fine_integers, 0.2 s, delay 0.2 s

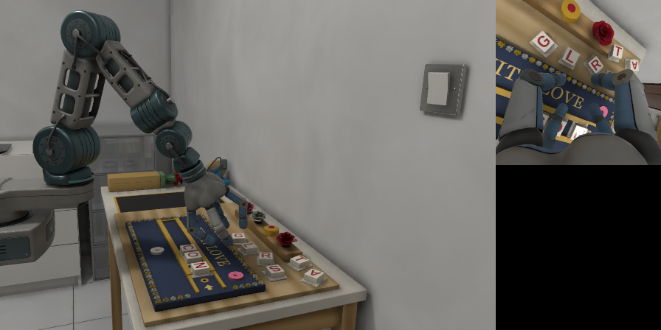R 575 -160 97, 47 -4 -88, -21 -97 -7, 68, tips 0 -43 158, 43 0 158, 0 43 157, -43 0 157. Camera 271 -1071 484, 35 91 -22, 93 -36 3
57521,-16022,9719,-30135,3528,-7654,6764,0,-4334,15762,4317,0,15768,0,4330,15748,-4328,0,15742

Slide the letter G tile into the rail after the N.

63631,-8696,9937,-31786,-4884,-8960,6773,0,-4330,15758,4334,0,15765,0,4285,15703,-4295,0,15707
